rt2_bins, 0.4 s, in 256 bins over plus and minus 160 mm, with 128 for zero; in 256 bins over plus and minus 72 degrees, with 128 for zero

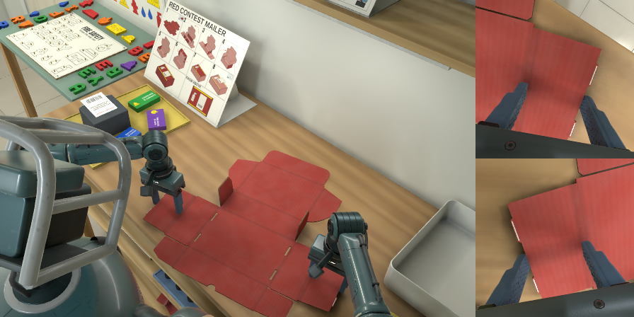R 498 -280 26, 0 5 -100, -2 100 5, 68. L 485 189 25, -1 -6 -100, -4 100 -6, 68. Base. Camera -129 -415 997, 62 38 -69, 52 -85 0

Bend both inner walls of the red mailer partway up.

0 128 148 157 128 128 128 102 129 108 158 128 128 128 101 128 128 128
